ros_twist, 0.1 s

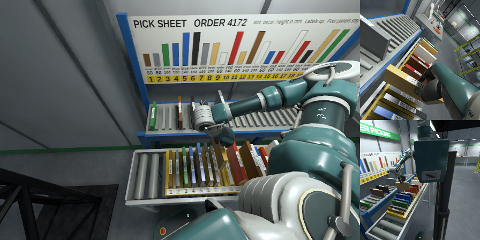R 303 -332 1034, 0 0 -100, -40 -92 0, 2, tips 15 36 124, 15 62 125, 6 45 62, -10 43 56, -22 42 51. Base. Head -26 52. Camera 120 -39 1578, 55 -27 -79, -44 -90 0

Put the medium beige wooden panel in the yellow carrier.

twist: {linear: {x: -0.145, y: -0.040, z: -0.155}, angular: {x: 0.00, y: 0.00, z: 0.00}}
gripper: {position: 0.000}
thumb: {thumb_x: 0.000, thumb_y: 0.000, thumb_z: 0.000}
index: {index_x: 0.000, index_y: 0.000, index_z: 0.000}
middle: {middle_x: 0.000, middle_y: 0.000, middle_z: 0.000}
ring: {ring_x: 0.000, ring_y: 0.000, ring_z: 0.000}
little: {little_x: 0.000, little_y: 0.000, little_z: 0.000}
cmd_vel: {linear: {x: 0.000, y: 0.000}, angular: {z: 0.00}}
head: {pan: 0.00, tilt: 0.00}
